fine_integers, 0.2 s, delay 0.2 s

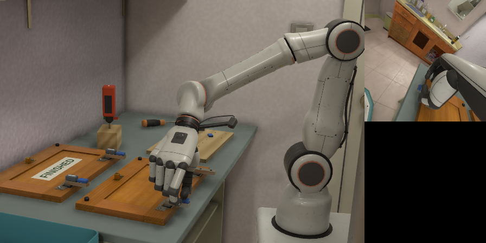R 394 174 843, 3 10 -99, 24 97 10, 10, tips 24 45 151, 25 90 156, 9 62 105, -14 57 94, -30 55 84. Camera 273 1383 1391, 10 -96 -26, -99 -11 3
39433,17356,84285,3723,30973,1547,969,2448,4496,15138,2461,9027,15636,880,6163,10505,-1411,5677,9434,-3034,5535,8445

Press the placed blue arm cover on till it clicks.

39340,17411,82753,3700,31002,1601,1120,2442,4308,15632,2452,8983,15617,828,6212,10483,-1418,5668,9421,-3027,5592,8401
